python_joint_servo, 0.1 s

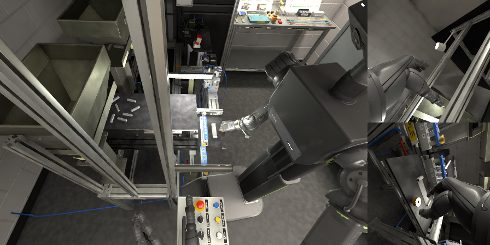R joints -56 17 -13 116 -59 -45 49, 155 -282 872, 0 -50 -86, 100 0 0, 21, tips 13 15 104, 13 63 105, 5 36 62, -8 34 55, -18 33 49. L joints 30 35 0 109 103 -34 32, 548 194 1457, 15 -98 13, -88 -19 -43, 81, tips 13 10 103, 18 -89 104, 3 -89 105, -11 -90 102, -24 -88 86. Torso joints 937. Base. Camera 533 235 1793, -11 -55 -83, -99 17 2
right.servo_j([-0.974, 0.297, -0.226, 2.025, -1.035, -0.783, 0.861])
right.gripper.move(0.021)
right.move_thumb(0.013, 0.015, 0.104)
right.move_index(0.013, 0.063, 0.105)
right.move_middle(0.005, 0.036, 0.062)
right.move_ring(-0.008, 0.034, 0.055)
right.move_little(-0.018, 0.033, 0.049)
left.servo_j([0.520, 0.611, -0.007, 1.899, 1.791, -0.591, 0.561])
left.gripper.move(0.081)
left.move_thumb(0.013, 0.010, 0.103)
left.move_index(0.018, -0.089, 0.104)
left.move_middle(0.003, -0.089, 0.105)
left.move_ring(-0.011, -0.090, 0.102)
left.move_little(-0.024, -0.088, 0.086)
torso.move(0.937)
base.move(0.000, 0.000, 0.000)

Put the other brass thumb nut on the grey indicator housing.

right.servo_j([-0.953, 0.289, -0.226, 1.984, -1.050, -0.766, 0.882])
right.move_thumb(0.013, 0.016, 0.104)
